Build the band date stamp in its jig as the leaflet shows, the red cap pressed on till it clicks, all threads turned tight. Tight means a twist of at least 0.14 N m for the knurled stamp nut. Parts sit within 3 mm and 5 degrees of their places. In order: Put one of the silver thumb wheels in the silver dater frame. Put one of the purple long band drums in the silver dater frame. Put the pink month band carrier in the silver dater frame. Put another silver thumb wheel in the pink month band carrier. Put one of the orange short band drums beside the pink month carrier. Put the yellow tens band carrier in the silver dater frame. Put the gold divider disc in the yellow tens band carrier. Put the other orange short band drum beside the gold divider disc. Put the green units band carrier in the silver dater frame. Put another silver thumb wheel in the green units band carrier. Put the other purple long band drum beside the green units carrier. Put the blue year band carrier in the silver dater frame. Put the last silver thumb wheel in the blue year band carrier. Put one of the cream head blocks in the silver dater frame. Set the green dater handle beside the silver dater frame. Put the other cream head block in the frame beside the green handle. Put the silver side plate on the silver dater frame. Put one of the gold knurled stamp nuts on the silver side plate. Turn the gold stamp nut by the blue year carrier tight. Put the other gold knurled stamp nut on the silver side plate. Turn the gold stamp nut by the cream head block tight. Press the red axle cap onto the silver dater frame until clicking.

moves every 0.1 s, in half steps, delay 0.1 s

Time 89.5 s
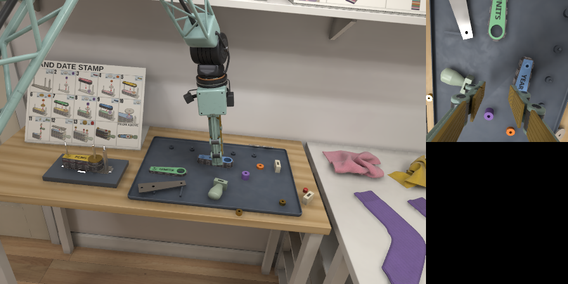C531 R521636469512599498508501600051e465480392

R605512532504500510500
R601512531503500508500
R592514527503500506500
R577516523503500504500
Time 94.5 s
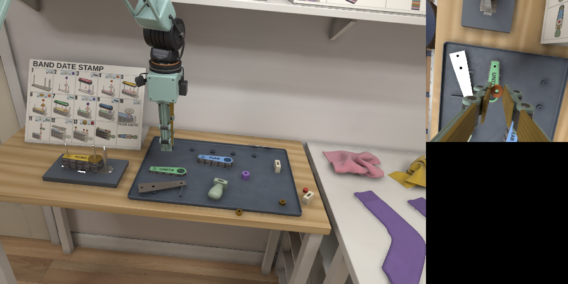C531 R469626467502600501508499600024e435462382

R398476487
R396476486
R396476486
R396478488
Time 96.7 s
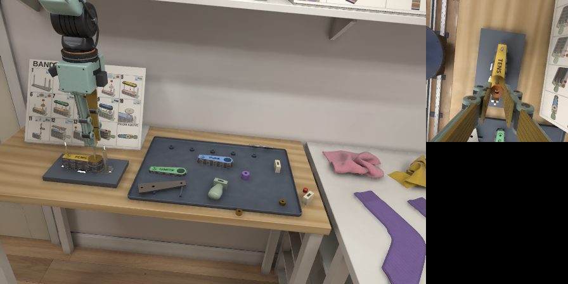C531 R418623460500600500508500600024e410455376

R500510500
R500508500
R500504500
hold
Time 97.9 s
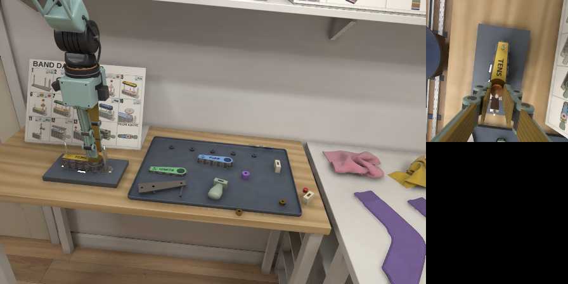C531 R418634460500600500508500600024e411459383

R500516500
hold
hold
R500502500500500500531
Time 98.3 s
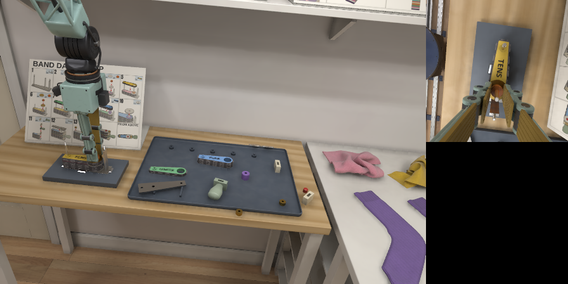C531 R418636460500600500508500600024e411460385

hold
hold
hold
hold
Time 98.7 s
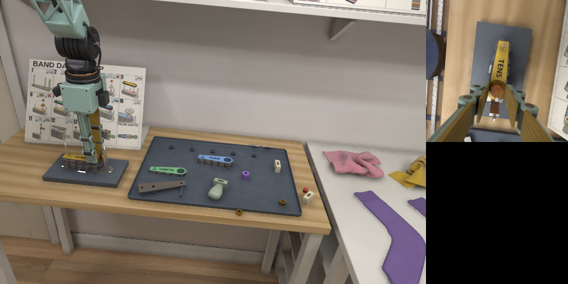C531 R418637460500600500508500600041e411460385

hold
R502498500
R506492499
R514488498
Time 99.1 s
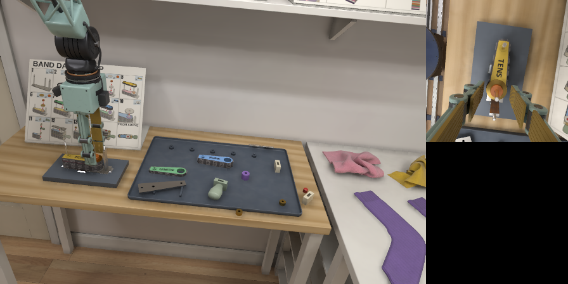C531 R418636460500600500508500600056e411460385

R535488492
R559492488
R582498484500498500500
R594502481
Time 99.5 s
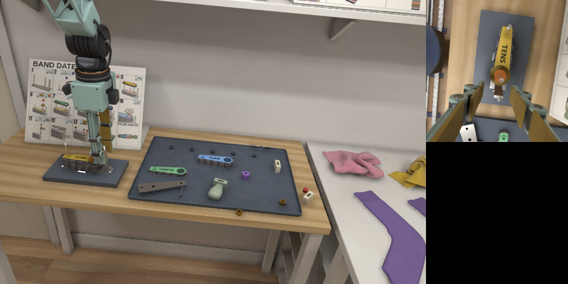C531 R428634458500600501507499600056e415459383

R600502480
R601504484498498498500
R602506490
R601508497499498496500
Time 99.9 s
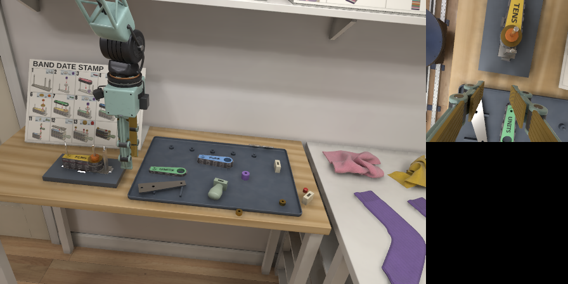C531 R450635454498600500506500600056e427459381

R601506507
R599510519499498496500
R587514533
R574516542
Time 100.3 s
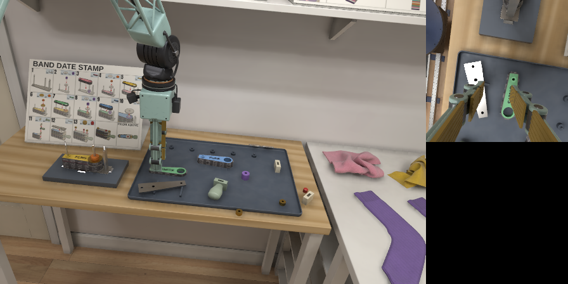C531 R471637456498600500504500600056e440464383

R558516539
R542518531
R525516518
R514512512
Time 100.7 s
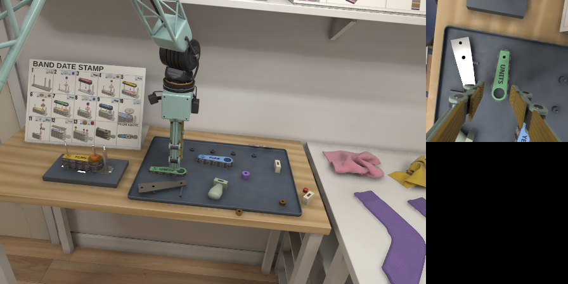C531 R483640464499600499504501600056e449472390

R505508507
R501506504
R500502500502498498500
R500500500
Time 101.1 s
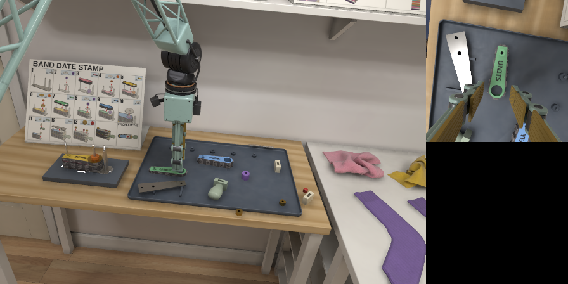C531 R484642465500600500504500600056e449472391

hold
hold
R500508500
R500518500
R500530502
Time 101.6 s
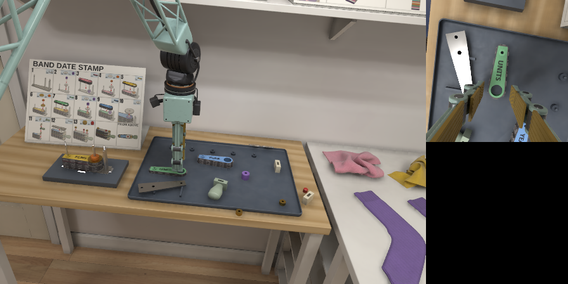C531 R484643465500600500504500600056e449473391

R500534500
R500528500
R500518500
R500508500
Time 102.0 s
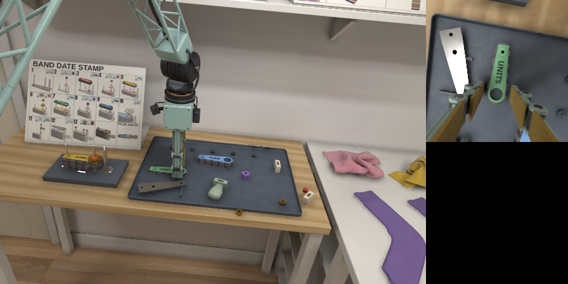C531 R484649465500600500504500600056e450476394

hold
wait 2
R500500500500500500475
hold
hold
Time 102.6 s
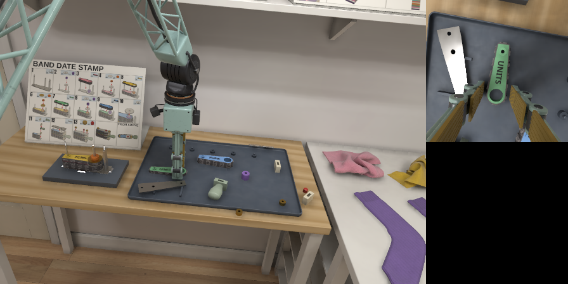C531 R484650465500600500504500600056e450476395

hold
hold
hold
R500498500
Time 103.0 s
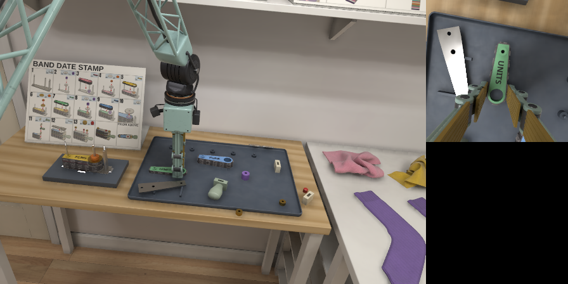C531 R484650465500600500504500600041e450476395

R498490500
R494478499
R481458497
R469442497
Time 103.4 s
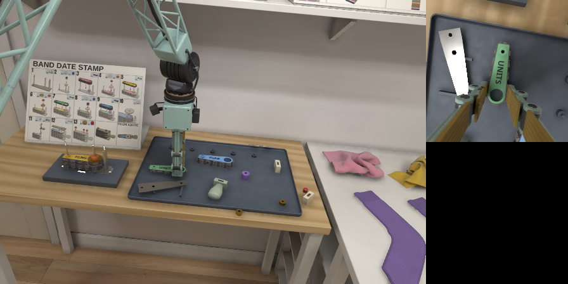C531 R483648465500600500504500600041e450475393

R455426498500502500500
R445420497
R434422495
R428432494
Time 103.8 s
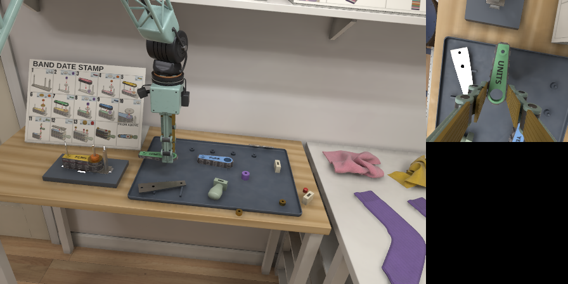C531 R472630464502600501505498600041e438463383

R418444494496502503500
R410456493
R404472495499502504500
R399482493
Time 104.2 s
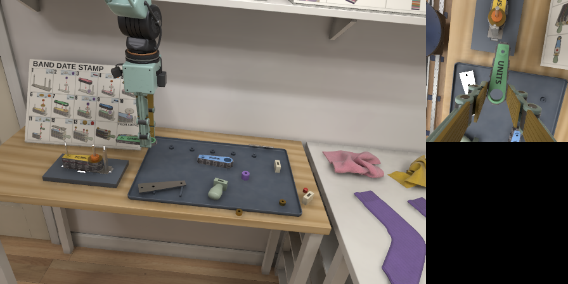C531 R454619463502600501506499600041e426456376

R397492492
R397498494
R404504495499502504500
R412506495
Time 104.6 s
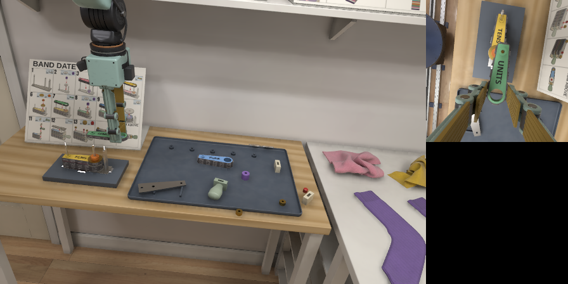C531 R432617461502600501506499600041e415453374

R428508494
R446510495
R465510498
R480510500
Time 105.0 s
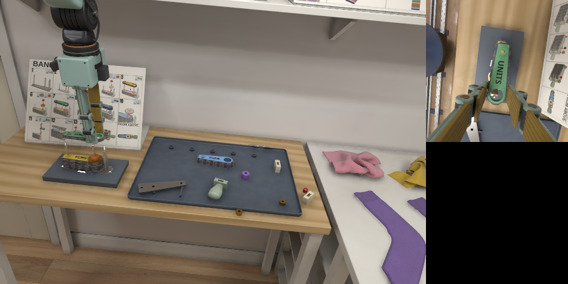C531 R419618460502600501507499600041e410453374

R490508500
R496506501
hold
R500502500
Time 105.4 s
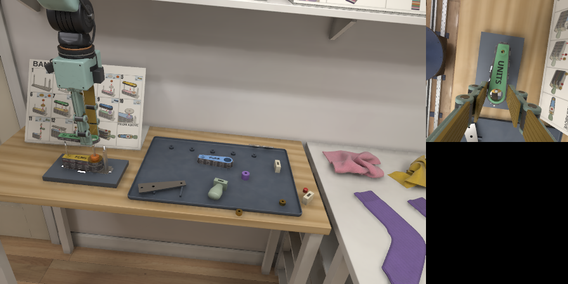C531 R416620460500600500507500600041e409454375

hold
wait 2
R500504500
R500508500
R500512500
